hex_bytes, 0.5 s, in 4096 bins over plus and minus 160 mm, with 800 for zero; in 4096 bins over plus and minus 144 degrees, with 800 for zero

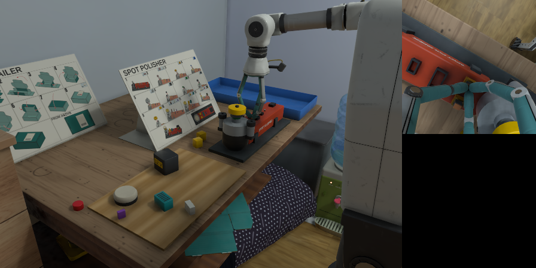R 182 438 1060, 0 100 0, -58 0 -81, 2, tips 0 -8 199, 6 4 199, -7 4 199. Base. Camera 1297, 0 44 90, 100 0 0

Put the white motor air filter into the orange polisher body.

8409DD4037FE800717DF080079A80086A83480079B83E801800800800
